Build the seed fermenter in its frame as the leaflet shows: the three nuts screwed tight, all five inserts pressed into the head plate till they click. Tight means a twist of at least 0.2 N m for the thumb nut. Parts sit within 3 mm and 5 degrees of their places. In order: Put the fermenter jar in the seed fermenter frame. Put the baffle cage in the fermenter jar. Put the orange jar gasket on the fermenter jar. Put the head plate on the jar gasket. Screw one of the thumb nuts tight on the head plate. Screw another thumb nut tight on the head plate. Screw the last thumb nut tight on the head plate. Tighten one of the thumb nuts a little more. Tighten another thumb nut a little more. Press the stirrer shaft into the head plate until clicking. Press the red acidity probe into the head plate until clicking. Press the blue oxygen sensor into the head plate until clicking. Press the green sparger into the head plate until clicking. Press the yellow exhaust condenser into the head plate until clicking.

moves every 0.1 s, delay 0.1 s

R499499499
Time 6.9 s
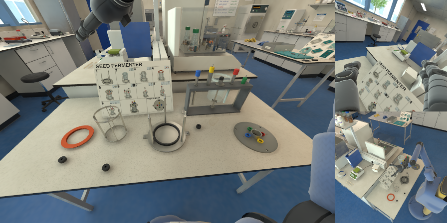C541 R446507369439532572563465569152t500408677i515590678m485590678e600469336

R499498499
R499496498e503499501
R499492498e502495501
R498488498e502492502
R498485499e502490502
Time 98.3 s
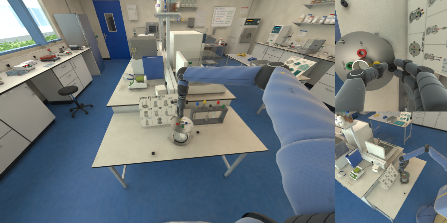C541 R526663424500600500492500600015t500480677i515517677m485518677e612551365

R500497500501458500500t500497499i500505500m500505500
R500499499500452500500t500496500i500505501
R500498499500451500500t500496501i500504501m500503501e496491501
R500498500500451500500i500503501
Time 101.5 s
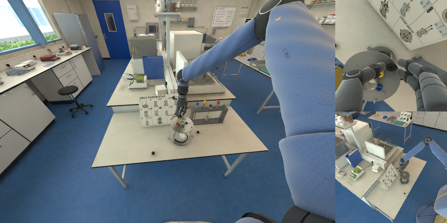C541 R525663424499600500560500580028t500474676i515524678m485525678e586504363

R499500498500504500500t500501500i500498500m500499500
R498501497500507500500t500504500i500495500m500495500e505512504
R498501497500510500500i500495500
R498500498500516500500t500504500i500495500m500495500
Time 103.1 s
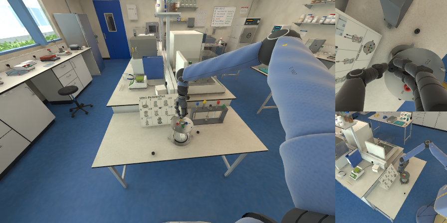C541 R526664425500600500538500408012t500482675i515515677m485518677e603529365

R499499498500551501500
R499498498500551500500t500518492e506517501
R498499498499551500500
R498499498500552500500
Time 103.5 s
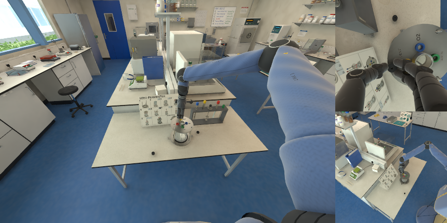C541 R526664425500600500466500406012t500481676i515515677m485518677e607536365

R498499498500552500500e504516501
R498499498500551500500
R498499498500551500500
R498499498500552501500e505517500
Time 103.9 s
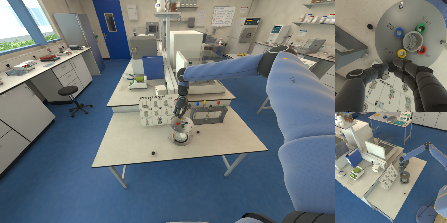C541 R526664424500600500411500455012t500481676i515515677m485517677e609542365

R498499498500551501500
R498499498500550500500
R497499498500550500500e501515501
R497499498500550500500
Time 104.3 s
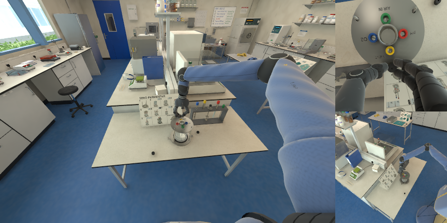C541 R526664424500600500404500527012t500481676i515515677m485517677e611547365

R497499498500549500500i500489496m500485494
R497499499500548500500e500513501
R497499498500549500500
R497499498500549500500
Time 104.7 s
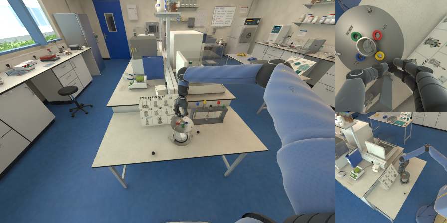C541 R526664424500600500445500583012t500481676i515515677m485517677e612553365

R497499499500549500500e501512501
R498499499500538500500
R498499498500520500500
hold
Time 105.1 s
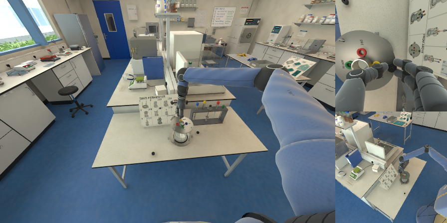C541 R525665424500600500502500600012t500482675i515515677m485518677e612557365

hold
hold
R499497499500496500500t500509497i500494498m500492497e500497502
R499496499500493500500t500499500i500499500m500499500e497491501
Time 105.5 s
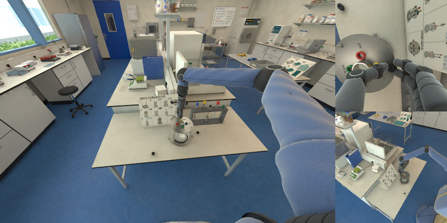C541 R525665424500600500504500600012t500482675i515515677m485518677e612556365

R500496500500489500500t500499500i500501500m500501500
R500496500500484500500t500498500i500502500m500502500
R500497499500471500500t500498499i500504499m500504499
R500497499500458500500t500498499e499490500
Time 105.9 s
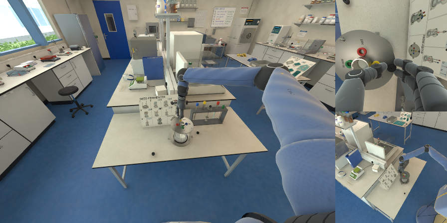C541 R526665424499600500484500599018t500478676i515517678m485520678e612554365

R500498499500451500500t500498499m500503500
R500498499500449500500t500499500i500504500
R500498500501450500500t500499501i500504501e496490501
R500499500501450500500t500499501i500504501m500501501
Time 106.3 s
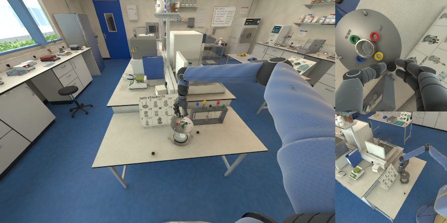C541 R526664424499600500424500564023t500476675i515521677m485523677e611547365

R500498500501450500500t500499501
R500498499500450499500e495489501
R500498500500449499500t500499500m500501500
R499497501500449500500e494488501
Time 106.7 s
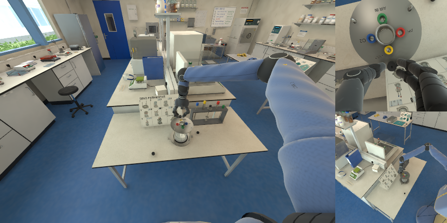C541 R526664424500600500400500497027t500475677i515524678m485524678e609542365

R499499500500450500500
R499498500501450500500e492486501
R498498499501449500500
R498498499500449500500
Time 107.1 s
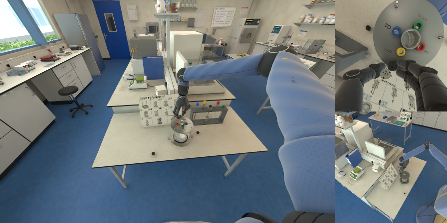C541 R526664425499600500428499431028t500474676i515524678m485525678e607536365

R499498499500450499500e491487501
R499498499500449500500
R498498499501448500500
R498499499501447500500e489485501
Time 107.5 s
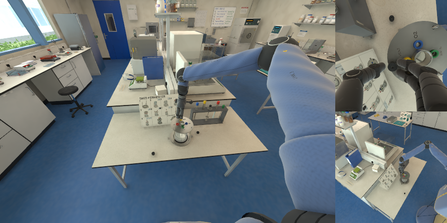C541 R526664425499600500494500400028t500474676i515524678m485525678e604530365

R498498499500447500500
R498497498500447500500
R498498498501447500500e488485500
R499498498501448500500
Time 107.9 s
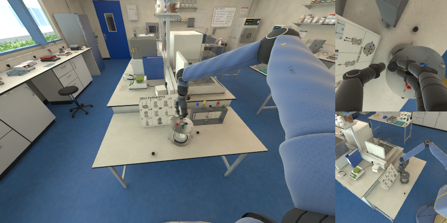C541 R525664425499600500565500424028t500474676i515524678m485525678e599522365

R499498499501447500500
R499498498500453500500
R499498498500473500500
R500498498500491500500
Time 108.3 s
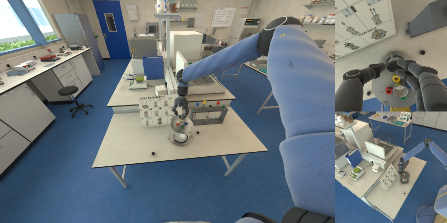C541 R525664425499600500599501484028t500474676i515524678m485525678e595516365

hold
R499498499
hold
hold
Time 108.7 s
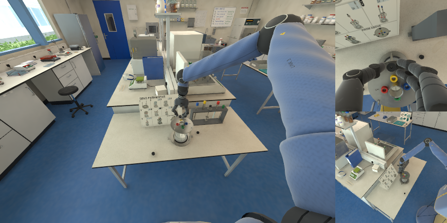C541 R525664425499600500599501487028t500474676i515524678m485525678e595516364

hold
R498499499
hold
hold
R499499498500503499500t500501500i500499500m500498500
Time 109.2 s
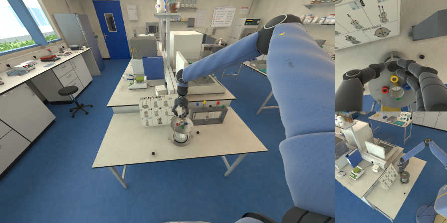C541 R525664425499600500599501486028t500474676i515524678m485525678e595516365

R499500497500507500500t500504500i500496500m500495500e503510502
R499500498500510500500m500495500
R501500499500515500500t500504500i500496500m500495500
R499499500500529500500t500504500i500496500m500495500
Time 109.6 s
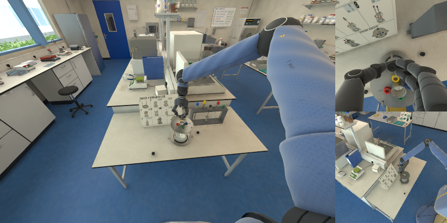C541 R525664425499600500597501476020t500478676i515521678m485520678e596518365

R499499499500543500500t500501500i500499500m500499500
R499499499500550500500t500508497i500495498m500493497
R500499499500552500500t500516493i500488495m500486494e509520502
R500499499500552500500t500522490i500483493m500482492
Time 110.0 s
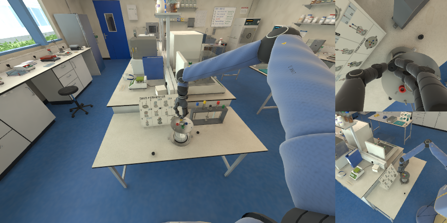C541 R525664425499600500557501418014t500481676i515517677m485517677e602526365

R500498499500551500500t500522490m500483493
R500498498500551500500t500522490i500484494m500482493
R500498498500551500500e505518502
R500498498500551500500m500483493
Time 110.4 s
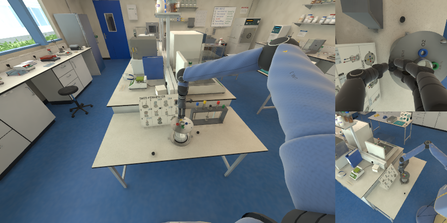C541 R526665425499600500486500401011t500482675i515516677m485516677e606533365

R499498497499552500500t500521491i500485495m500484494
R499498497499552500500e505518501
R499498497500551500500t500520491i500487495m500485494
R499498497500551500500t500518492i500488495m500487495e503516501
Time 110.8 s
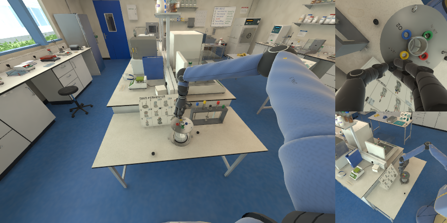C541 R526665425499600500423500437011t500482676i515516677m485516677e609540365

R498498497500552500500t500517493
R498498497500552500500t500516493i500489496m500488495e502515501
R498498497500551500500i500490496
R498498497500549500500t500516493
